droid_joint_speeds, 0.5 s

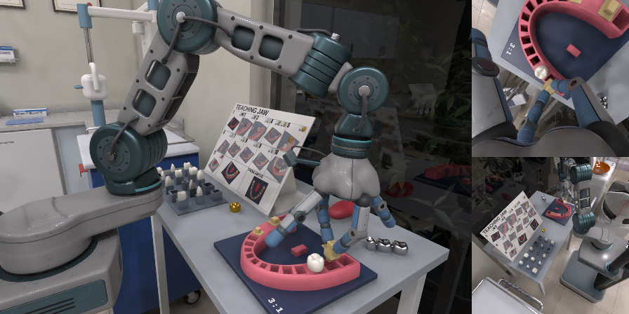R joints -11 53 25 93 5 65 -37, 510 -245 93, -6 1 -100, 99 -16 -6, 160, tips 0 -126 136, 15 0 159, 0 126 136, -14 0 159. Torso joints 590. Base. Camera 142 -542 383, 46 83 -30, 87 -49 0

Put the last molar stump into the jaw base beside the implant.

[-0.01, 0.02, 0.11, 0.08, -0.03, -0.19, 0.02, 0.00, 0.000, 0.000, 0.000, 0.000, 0.000, 0.000, 0.000, 0.000, 0.000, 0.000, 0.000, 0.000, 0.000, 0.000, 0.000, 0.000]
